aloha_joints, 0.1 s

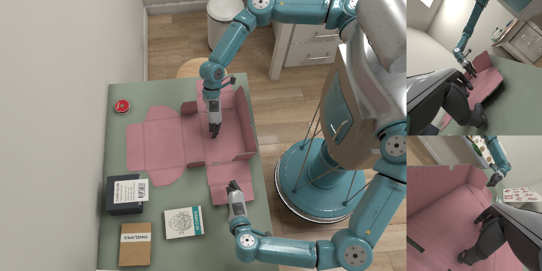R joints 96 24 -105 74 119 -41 -60, 569 -42 16, 15 1 -99, -4 100 1, 53, tips 13 -1 124, 14 90 125, 6 44 73. L joints 51 50 -44 74 127 -69 -93, 528 239 22, 16 -48 -86, -3 87 -49, 23, tips 17 -20 106, 16 -74 107, 6 -44 74. Torso joints 245. Base. Camera 603 563 1143, 0 -45 -89, -100 8 -4
[0.884, 0.872, -0.767, 1.285, 2.221, -1.198, -1.630, 0.24, 0.017, -0.020, 0.106, 0.016, -0.074, 0.107, 0.006, -0.044, 0.074, 1.672, 0.416, -1.837, 1.297, 2.068, -0.723, -1.048, 0.55, 0.013, -0.001, 0.124, 0.014, 0.090, 0.125, 0.006, 0.044, 0.073, 0.245, 0.000, 0.000, 0.000]

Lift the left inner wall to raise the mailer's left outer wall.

[0.884, 0.853, -0.742, 1.267, 2.263, -1.224, -1.637, 0.22, 0.016, -0.022, 0.104, 0.016, -0.074, 0.107, 0.006, -0.044, 0.075, 1.645, 0.405, -1.840, 1.269, 2.072, -0.726, -1.071, 0.51, 0.015, 0.003, 0.124, 0.015, 0.090, 0.125, 0.006, 0.044, 0.073, 0.245, 0.000, 0.000, 0.000]
